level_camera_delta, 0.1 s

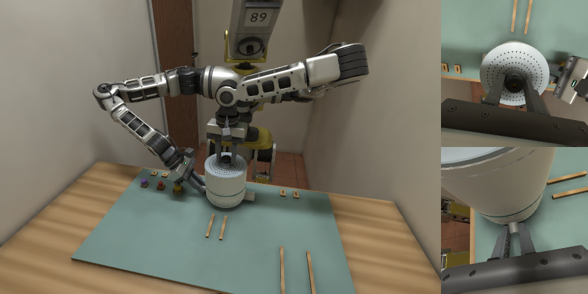R -61 544 601, 66 74 -14, -20 -1 -98, 17. L 21 407 584, 0 100 0, -96 0 29, 37. Base. Camera 583, 0 53 85, 100 -1 0

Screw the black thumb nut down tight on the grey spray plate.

R500503501501500501483 L500500500500446500500 B500500500
